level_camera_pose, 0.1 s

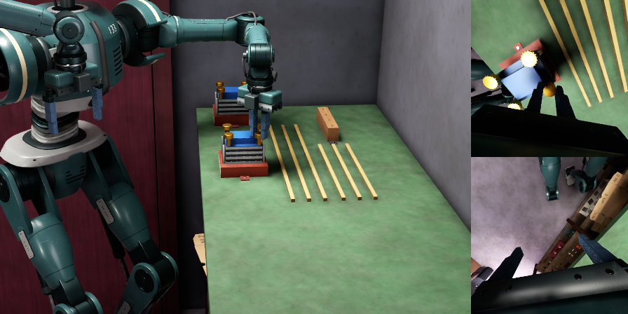R -349 572 1539, 0 100 0, 65 0 76, 110. L 64 710 1823, 0 100 0, 79 0 -62, 23. Base. Camera 1623, 0 39 92, 100 0 0
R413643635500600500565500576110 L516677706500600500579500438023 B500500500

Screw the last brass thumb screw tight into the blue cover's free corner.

L516677706499600500539500408011
